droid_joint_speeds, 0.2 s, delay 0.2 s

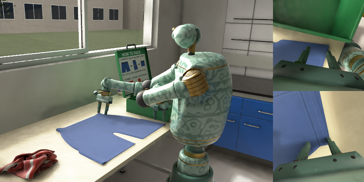R joints 55 19 -17 50 72 -107 -26, 621 -304 26, 13 23 -97, 87 -50 0, 56. L joints 69 -24 -101 85 96 -100 22, 215 -207 39, -5 -9 -99, -87 50 0, 54. Torso joints 339. Base. Camera 228 1448 684, 8 -96 -27, -100 -10 3

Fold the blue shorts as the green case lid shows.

[0.00, -0.01, -0.01, -0.05, -0.03, 0.06, -0.05, 0.49, 0.00, 0.00, 0.00, 0.00, 0.00, 0.00, 0.00, 0.51, 0.000, 0.000, 0.000, 0.00]
